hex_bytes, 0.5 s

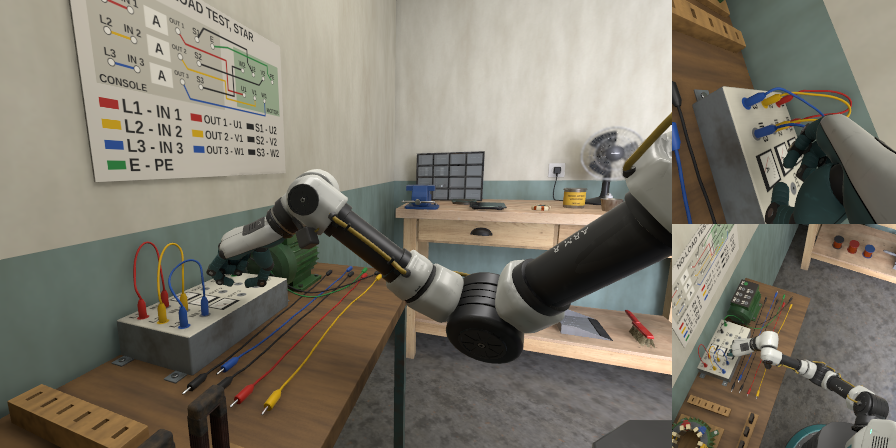R -178 208 571, -24 92 31, -96 -17 -23, 8, tips 18 31 106, 18 63 108, 7 44 74, -10 40 66, -21 39 59. Base. Camera 306, 0 17 99, 100 2 0

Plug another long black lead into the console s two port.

AAB79E7F58ADB83A8AEB5800800800800800800800800800800800800800800800800800800
